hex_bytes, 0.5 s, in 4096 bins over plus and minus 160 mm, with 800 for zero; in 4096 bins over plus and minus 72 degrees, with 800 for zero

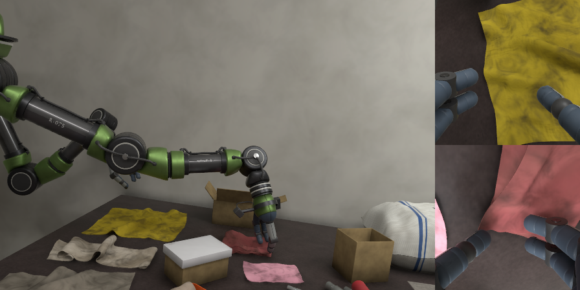R 176 409 975, 19 96 19, -27 -13 95, 30, tips 0 -24 145, 12 23 147, -12 23 147. L -275 323 1214, 62 79 -2, -24 17 -96, 54, tips 0 36 146, 12 -35 147, -12 -35 147. Camera 444, 1 14 99, 100 -8 0

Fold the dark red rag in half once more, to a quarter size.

81D7C18A28137FD7FCC1E80080080080080080080080080080080080080080080090E800800800800800800800800800
